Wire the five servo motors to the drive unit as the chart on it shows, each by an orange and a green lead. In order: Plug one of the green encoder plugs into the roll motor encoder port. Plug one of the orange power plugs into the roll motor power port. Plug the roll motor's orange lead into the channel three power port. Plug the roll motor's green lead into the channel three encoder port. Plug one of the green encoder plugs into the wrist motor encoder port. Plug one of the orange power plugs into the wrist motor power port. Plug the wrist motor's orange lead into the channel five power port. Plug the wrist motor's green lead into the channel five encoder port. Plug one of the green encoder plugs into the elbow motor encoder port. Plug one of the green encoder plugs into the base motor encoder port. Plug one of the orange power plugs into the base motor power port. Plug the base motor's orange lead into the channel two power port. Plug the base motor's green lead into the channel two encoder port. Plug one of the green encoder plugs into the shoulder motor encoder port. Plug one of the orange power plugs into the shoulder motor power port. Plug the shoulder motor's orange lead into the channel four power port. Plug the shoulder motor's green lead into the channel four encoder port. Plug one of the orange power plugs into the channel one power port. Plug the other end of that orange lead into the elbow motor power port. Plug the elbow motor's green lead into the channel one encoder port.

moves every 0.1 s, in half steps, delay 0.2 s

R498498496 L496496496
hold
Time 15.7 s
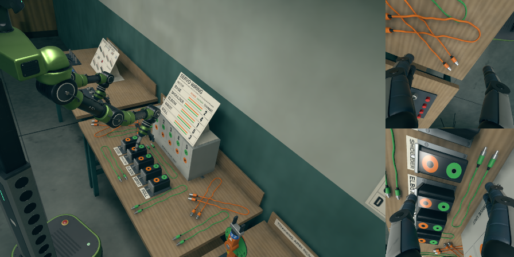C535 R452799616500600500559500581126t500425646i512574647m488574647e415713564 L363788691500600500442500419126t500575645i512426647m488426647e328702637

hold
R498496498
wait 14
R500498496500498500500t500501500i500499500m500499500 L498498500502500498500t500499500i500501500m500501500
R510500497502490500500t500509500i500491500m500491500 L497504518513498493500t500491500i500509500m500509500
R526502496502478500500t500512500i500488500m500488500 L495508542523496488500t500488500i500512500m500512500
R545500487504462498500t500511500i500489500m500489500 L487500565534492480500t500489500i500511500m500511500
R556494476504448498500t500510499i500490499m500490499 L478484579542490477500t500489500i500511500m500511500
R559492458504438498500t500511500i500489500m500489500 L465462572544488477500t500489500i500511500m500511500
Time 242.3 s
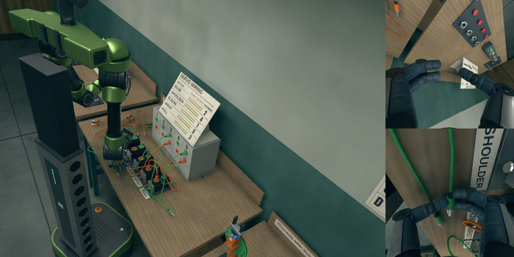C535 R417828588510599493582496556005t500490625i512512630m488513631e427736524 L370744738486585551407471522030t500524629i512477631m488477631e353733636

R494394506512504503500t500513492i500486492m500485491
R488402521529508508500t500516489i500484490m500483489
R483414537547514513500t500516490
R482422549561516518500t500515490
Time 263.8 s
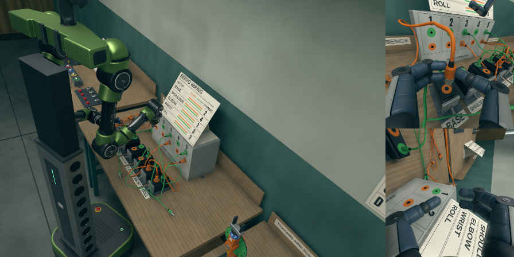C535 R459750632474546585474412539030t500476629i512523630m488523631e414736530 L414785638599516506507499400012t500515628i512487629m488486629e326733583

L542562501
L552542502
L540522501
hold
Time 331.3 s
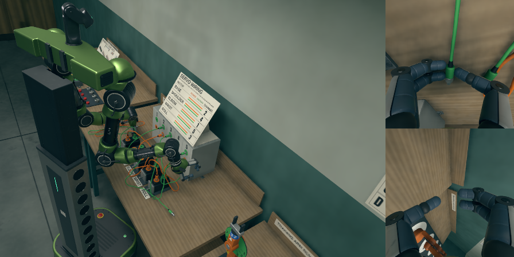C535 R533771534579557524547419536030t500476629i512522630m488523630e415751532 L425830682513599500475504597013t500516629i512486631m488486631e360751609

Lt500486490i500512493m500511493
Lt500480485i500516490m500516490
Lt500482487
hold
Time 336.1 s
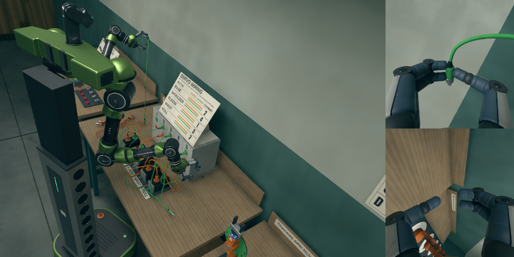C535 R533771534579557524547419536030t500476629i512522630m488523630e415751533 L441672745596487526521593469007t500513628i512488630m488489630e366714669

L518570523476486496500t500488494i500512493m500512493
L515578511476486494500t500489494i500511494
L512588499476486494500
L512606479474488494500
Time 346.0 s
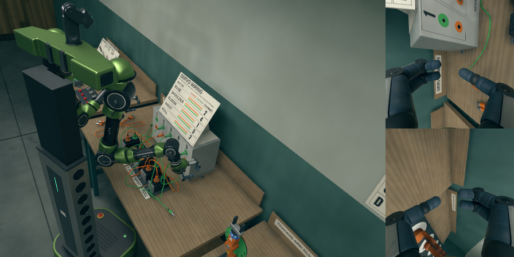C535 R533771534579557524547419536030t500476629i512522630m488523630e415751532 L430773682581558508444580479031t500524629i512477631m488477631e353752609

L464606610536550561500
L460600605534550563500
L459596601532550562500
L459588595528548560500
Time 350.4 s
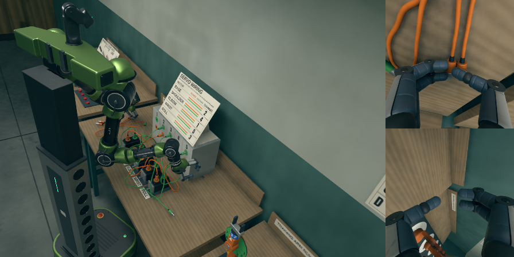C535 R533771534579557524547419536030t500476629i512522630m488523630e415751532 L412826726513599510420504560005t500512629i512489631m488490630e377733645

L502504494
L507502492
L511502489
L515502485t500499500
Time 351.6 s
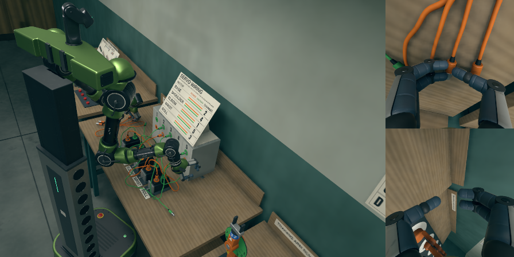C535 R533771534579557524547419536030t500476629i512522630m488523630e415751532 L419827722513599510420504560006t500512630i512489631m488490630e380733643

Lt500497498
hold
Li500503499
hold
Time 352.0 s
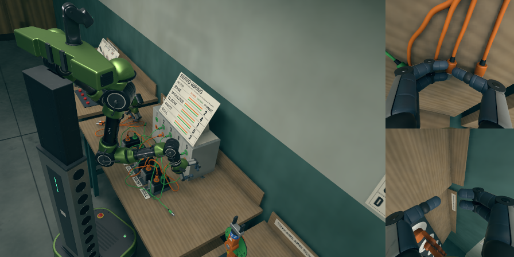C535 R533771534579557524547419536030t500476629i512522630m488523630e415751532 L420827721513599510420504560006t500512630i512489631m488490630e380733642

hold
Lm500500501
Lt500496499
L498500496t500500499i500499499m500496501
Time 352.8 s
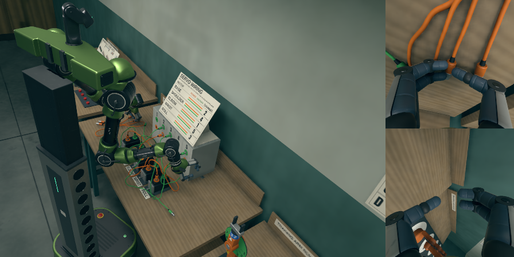C535 R533771534579557524547419536030t500476629i512522630m488523630e415751532 L420827721513599510420504560010t500513629i512487630m488486631e380733642

L498476498t500501501i500499501m500501500
L498486498
hold
hold
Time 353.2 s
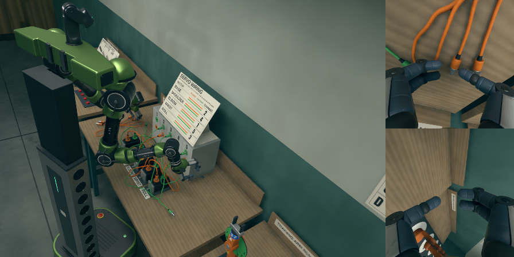C535 R533771534579557524547419536030t500476629i512522630m488523630e415751532 L420822721512599509421504561029t500524629i512478630m488477631e379735640

hold
hold
hold
L496498500
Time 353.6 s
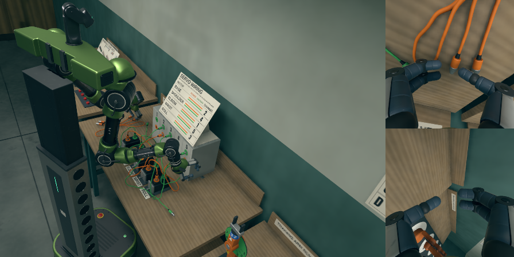C535 R533771534579557524547419536030t500476629i512522630m488523630e415751532 L420821721512599509421504561028t500523630i512478630m488478631e379735640

hold
hold
L498498498
hold
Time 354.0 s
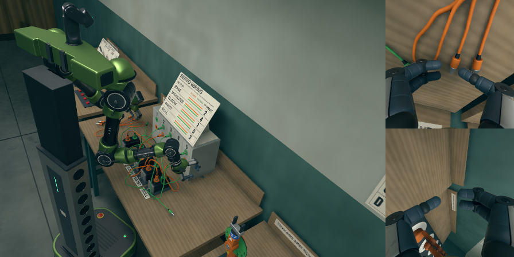C535 R533771534579557524547419536030t500476629i512522630m488523630e415751532 L420821721512599509421504561028t500523630i512478630m488478631e378736640

hold
hold
hold
L498508500500508500500
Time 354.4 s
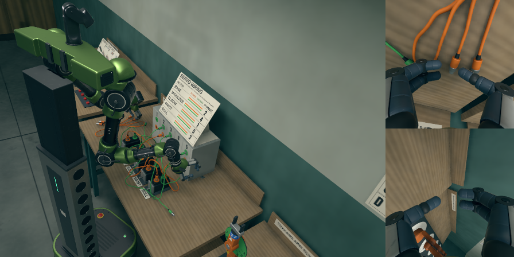C535 R533771534579557524547419536030t500476629i512522630m488523630e415751532 L420821721512599509421504561028t500523630i512478630m488478631e378736639

L498518502500516500500
L496526504500524500500
L498530504500526498500
L496534502500520498500
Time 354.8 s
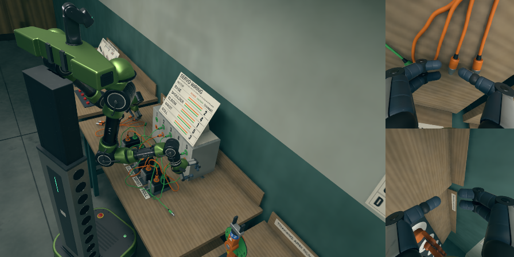C535 R533771534579557524547419536030t500476629i512522630m488523630e415751532 L420823721512599509423504564028t500523630i512478630m488478631e378735640

L498534500500512498500
L500524498
L502514496
L502504494
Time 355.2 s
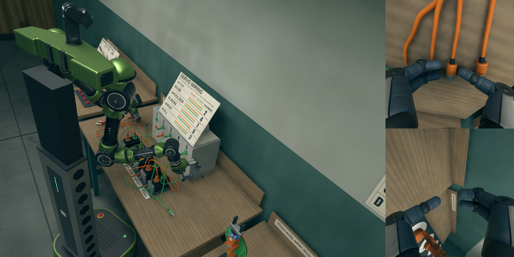C535 R533771534579557524547419536030t500476629i512522630m488523630e415751532 L419828721514599507432504573028t500523630i512478630m488478631e378734642

L503504492
L503504492500500500500
L500504494i500499501
hold
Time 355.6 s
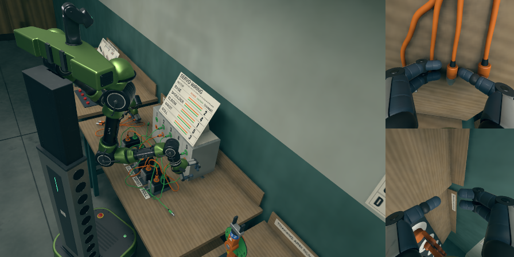C535 R533771534579557524547419536030t500476629i512522630m488523630e415751532 L420830721514599507432504574028t500523629i512479630m488478631e379733642

hold
Lt500500501
hold
hold
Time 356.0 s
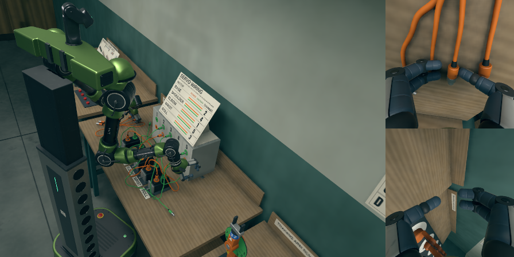C535 R533771534579557524547419536030t500476629i512522630m488523630e415751532 L420830721514599507432504574028t500523629i512479630m488478631e379734642

hold
hold
hold
Li500498501
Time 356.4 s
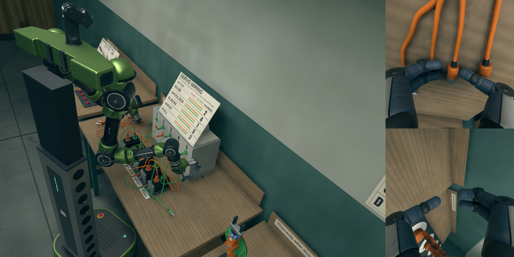C535 R533771534579557524547419536030t500476629i512522630m488523630e415751532 L420830721514599507433504574028t500523629i512479630m488478631e379734642

Lt500500502
Lt500497501i500502501m500504500
Lt500495501i500505501m500505500
Lt500495500i500505500m500505500
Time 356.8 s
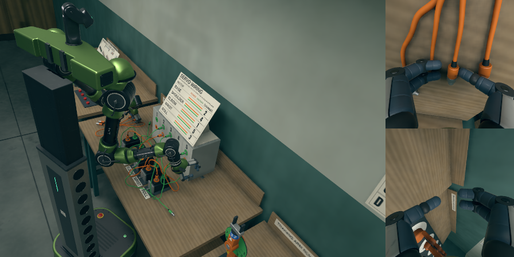C535 R533771534579557524547419536030t500476629i512522630m488523630e415751532 L420830721514599507433504574028t500523629i512478630m488478631e379734642

Lt500495500i500506500m500505500
Lt500495500i500506499m500505500
Lt500495500m500505500
Lt500501500i500506499m500500499
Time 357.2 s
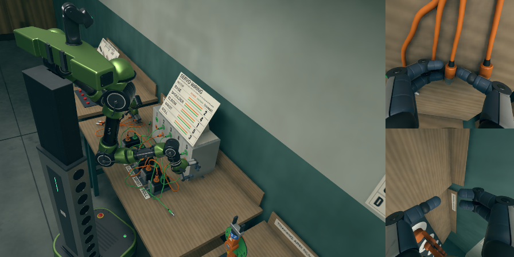C535 R533771534579557524547419536030t500476629i512522630m488523630e415751532 L420830721514599507433504574019t500518629i512481631m488483631e379734642

Lm500500499
Lt500497498i500503498m500504498
Lt500488493i500508495m500511495
Lt500481487i500514492m500516491
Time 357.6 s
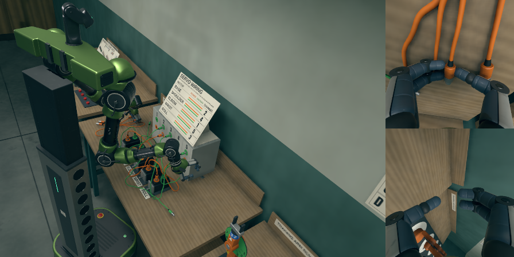C535 R533771534579557524547419536030t500476629i512522630m488523630e415751532 L421830721514599507433504574016t500517629i512484631m488484631e380734642

Lt500479485i500516491m500517490
Lt500481487i500516492
hold
hold
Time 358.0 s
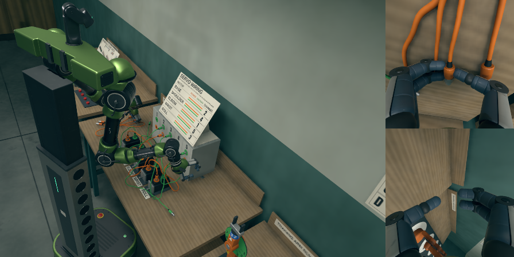C535 R533771534579557524547419536030t500476629i512522630m488523630e415751532 L421830721514599507432504574011t500513626i512484629m488485630e380733642

hold
hold
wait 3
L496482500
L496460500
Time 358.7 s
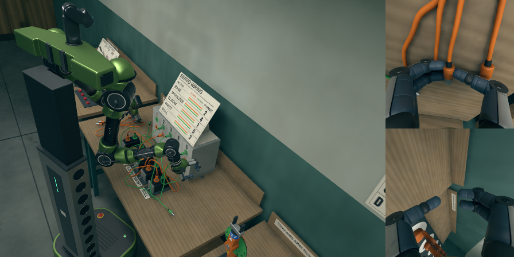C535 R533771534579557524547419536030t500476629i512522630m488523630e415751532 L420830721514599507432504574011t500513626i512484630m488485630e379733642

L494428500500498498500
L494402502496494494500
L485378511489482483500
L480362521482470471500
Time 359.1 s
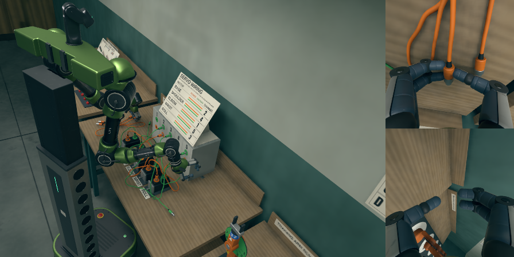C535 R533771534579557524547419536030t500476629i512522630m488523630e415751532 L420822721514599507432505573011t500513626i512484630m488485630e377737639

L474354528475462458500
L474350530470460450500
L472350532470460446500
L473352534470460446500
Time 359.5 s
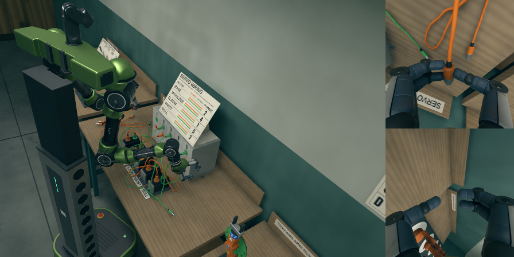C535 R533771534579557524547419536030t500476629i512522630m488523630e415751532 L417799724531595501423525559011t500512626i512484630m488485630e371739638

L473356536470460446500
L475360538470458446500
L477366540470458444500
L479370541470458444500
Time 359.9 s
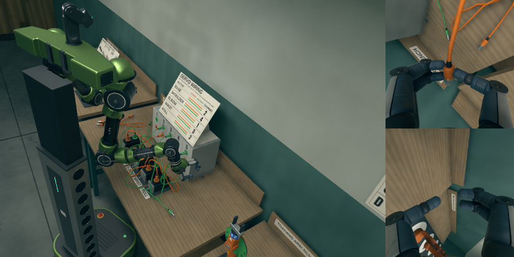C535 R533771534579557524547419536030t500476629i512522630m488523630e415751532 L414774730560580497425558533011t500512626i512484630m488485630e365737645

L483372539472458444500
L485374537472458446500
L486376533470458446500
L488376531470458446500
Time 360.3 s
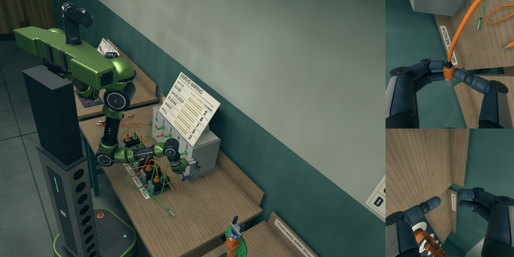C535 R533771534579557524547419536030t500476629i512522630m488523630e415751532 L411751738583556505444583504011t500512626i512484630m488485630e358733653

L488376527468458448500
L490376521466458449500
L495374518461460451500
L499372512457462453500
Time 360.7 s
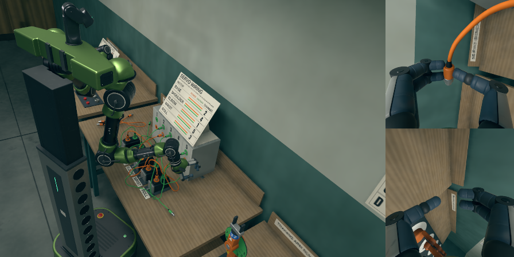C535 R533771534579557524547419536030t500476629i512522630m488523630e415751532 L409730744593530520475594477011t500512626i512484630m488485630e353730657

L503370510453464456500
L507372509449468460500
L512386507450476466500
L514404503452482472500
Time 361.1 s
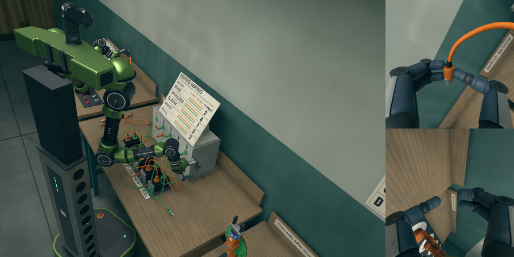C535 R533771534579557524547419536030t500476629i512522630m488523630e415751532 L409707747592512537509587451011t500512626i512484630m488485630e350728659

L518428495453488479500
L525450488455490483500
L528484480461492487500
L530514472469496490500
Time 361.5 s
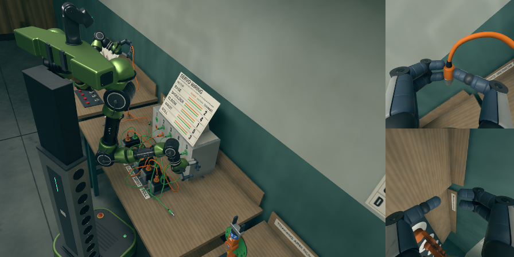C535 R533771534579557524547419536030t500476629i512522630m488523630e415751532 L412691748589509545528567431011t500512626i512484630m488485630e351724664

L526536470477498492500
L522546470482500495500
L518550469488500497500
L516552469490500497500
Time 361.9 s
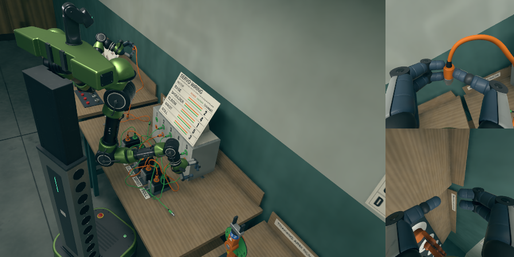C535 R533771534579557524547419536030t500476629i512522630m488523630e415751532 L417694744588512545533551421011t500512626i512484630m488485630e353725662

L515558463490500499500
L515568455490502499500
L515584435488504499500
L514596417486506497500
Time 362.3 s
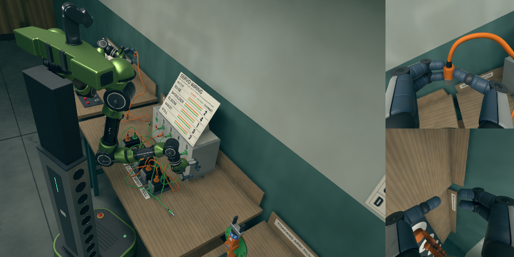C535 R533771534579557524547419536030t500476629i512522630m488523630e415751532 L420704739589514544534545418011t500512626i512484630m488485630e354731656

L511602399482506497500
L508600388482508495500
L505596378482510495500
L501592374482512495500
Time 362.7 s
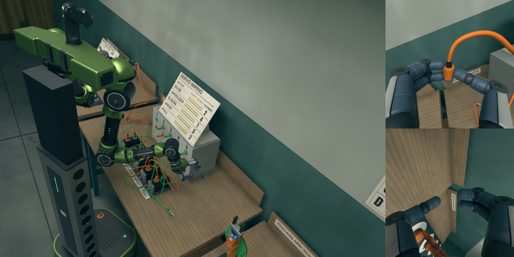C535 R533771534579557524547419536030t500476629i512522630m488523630e415751532 L422721725590517540532537413011t500512626i512484630m488485630e353740643

L499588370482512495500
L500584368482512495500
L502580366484510495500
L502574364486510495500
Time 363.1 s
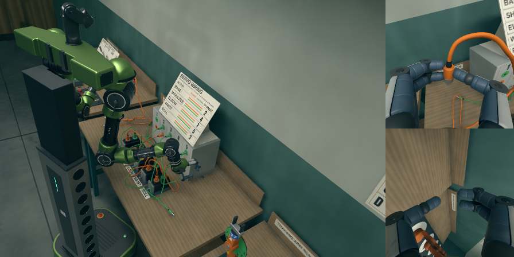C535 R533771534579557524547419536030t500476629i512522630m488523630e415751532 L423737703593517533528527408011t500512626i512484630m488485630e351749623

L502566360486512495500
L503560356488512497500
L503552352488512497500
L503546350488510497500
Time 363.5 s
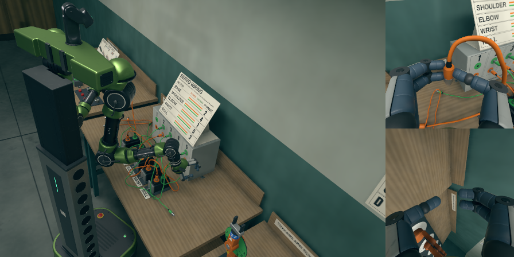C535 R533771534579557524547419536030t500476629i512522630m488523630e415751532 L424750679595517526523518404011t500512626i512484630m488485630e347753602

L505538350490512497500
L505534348490512497500
L507530348490512497500
L507532348490512497500
